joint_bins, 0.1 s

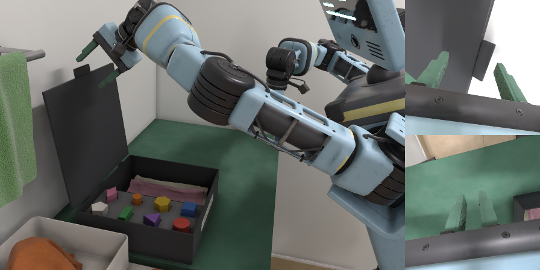R joints 134 37 -91 119 -74 91 -116, 410 -126 214, 0 0 -100, -31 95 0, 20. L joints 142 28 -96 59 69 -75 -39, 757 296 402, 70 24 -67, 64 21 74, 72. Torso joints 395. Base. Camera 74 925 629, 45 -80 -40, -86 -51 6

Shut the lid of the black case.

128 128 128 128 128 128 128 47 125 127 128 124 127 131 126 166 128 128 128 128
